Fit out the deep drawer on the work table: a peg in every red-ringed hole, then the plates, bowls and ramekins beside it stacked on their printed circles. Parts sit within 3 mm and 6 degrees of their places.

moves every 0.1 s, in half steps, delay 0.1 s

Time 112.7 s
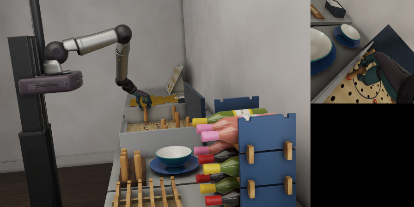C511 R473608759510599503595490530018t515530624i524563625m506563626r490543556l478542551e456493689

Rt501510497i499497499
hold
hold
hold
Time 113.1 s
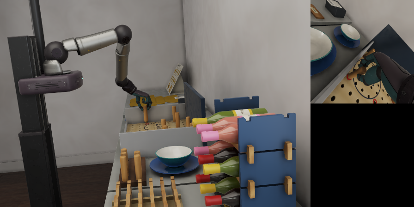C511 R473608759510599503595490530018t515530624i524563625m506563626r490543556l478542551e456493689

hold
hold
R497498497
R497498494
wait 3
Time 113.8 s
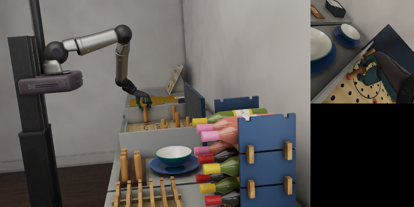C511 R473608758510599503595490530018t515530624i524563625m506563626r490543556l478542551e456493689

hold
R501500496
R504502493
R504504493
R501506496
R500508497
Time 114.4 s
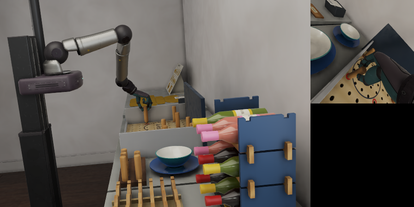C511 R474609758510599503595490530018t515530624i524563625m506563626r490543556l478542551e456494689

R499510499
R499508499
hold
R499502499
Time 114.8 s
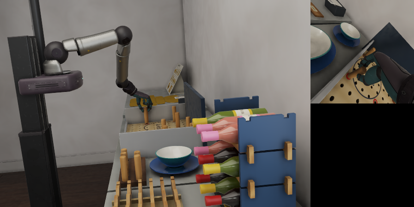C511 R474611758510599503595490530018t515530624i524563625m506563626r490543556l478542551e456495689

Rt501511497i499495499m500493497
Rt501512497m500492497
Rt501514496i499494498
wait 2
Rt500507498i500497499m500496498
R497500497t500499500i500500501m500499500
R497498497t500498500i500502500m500502500
R497494497t500496500i500504500m500504500
R497480497
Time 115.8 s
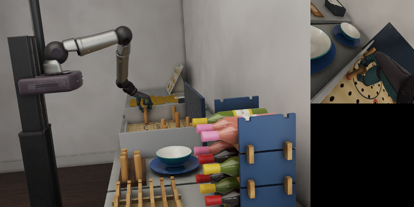C511 R474611758510599503595490530021t515528624i524564625m507564626r490543556l478542551e456495689

R497462494i500502500
R497448494m500502500r500500503l500498504
R497442497i500501500r500499504l500499503
R499456499r500498507l501498506
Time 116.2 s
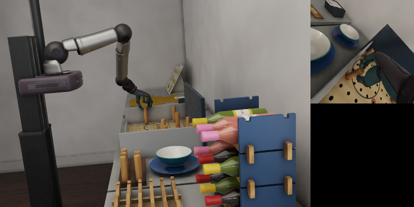C511 R474605757510599503595490530027t515525624i524567625m507567626r490542557l478541553e455489688

Rr500499503l500500503
Rr500500502l500500503
Rr500500502l500500502
hold
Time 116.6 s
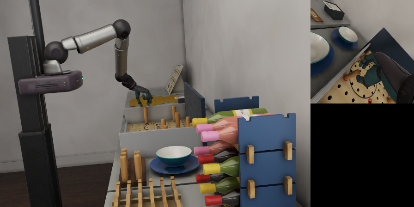C511 R474601758510599503595490530028t515525624i524568625m507568626r490541562l478540557e455486687

R497498497r500500502
R497498497499500501500t500504500i500496500m500494499r500499503l501499502
R497498497499500504500
R499500499499500507500t500504500i500496500m500495500
R500500497499500507500t500503500i500496500m500496500
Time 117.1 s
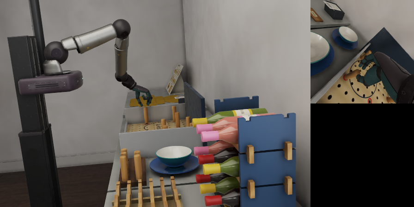C511 R474601758508600502595491530020t515529624i524564625m507563625r490540566l479539560e455486687

R500502497499500507500t500503500i500496500m500496500e503504494
R499502499499500507500t500503500i500496500m500495500e503504494
R499502499499500507500t500503500i500496500m500495500e503506494
R499502499t500504500i500496500m500495500
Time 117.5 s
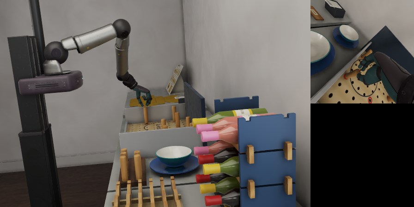C511 R474602757504600501595495530012t515532624i524560625m507558625r490540566l479539560e455486686

R497506497499500504500i500496500m500495500
R497512497t499498500i500495500m500495500
R499520499i500495500
R500524503i500495500
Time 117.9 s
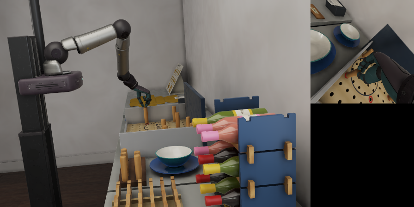C511 R474603757502600501595498530005t515534624i524555625m507552625r490540566l479539560e455487686

R499530504t500505499i499500499l500500499
R497538503t501510498i499499499m500501501r500501498l500501498
R499542501r500500497
R499534499l501500497
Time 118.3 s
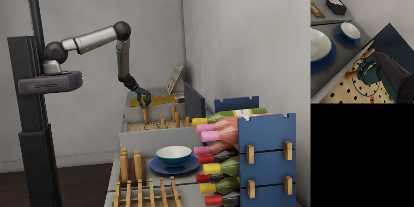C511 R474606758502600501595498530000t514534624i524554625m506546622r490540565l479539558e456491688

R496526496t502508498i499497499r500500497l500500498
Rt502509497m500502502r500500497l500500498
Rt502510497i499496498m500501502r500500497l500500498
Rt502508498i499496498m500502502r500500497l501501498
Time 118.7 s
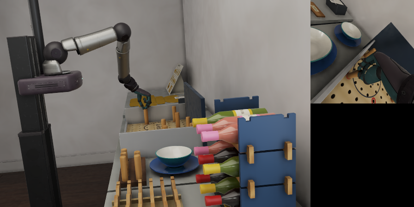C511 R474607759502600501595498531000t514536623i524555626m506545620r490540561l479539556e456491688

Rt501505500i499496499m500504504r500501498l500501498
hold
R498520490t501504499i499497499m500503503r500501500l500500501
R500496492t500502499i500499499m500501501r500500501l500500501
